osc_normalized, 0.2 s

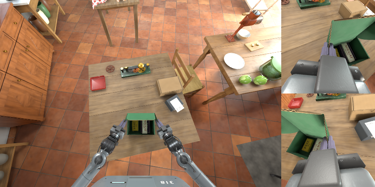R 298 -129 180, 75 35 -57, 42 -91 -1, 6. L 297 122 180, 75 -35 -57, -42 -91 0, 6. Base. Head 0 69. Camera 215 0 986, 36 0 -93, 0 -100 0

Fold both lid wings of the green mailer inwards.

[-0.031, 0.099, 0.001, -0.005, 0.008, -0.469, 1.00, -0.028, -0.099, -0.006, -0.003, 0.010, 0.474, 1.00, 0.000, 0.000, 0.000, 0.000, 0.000]
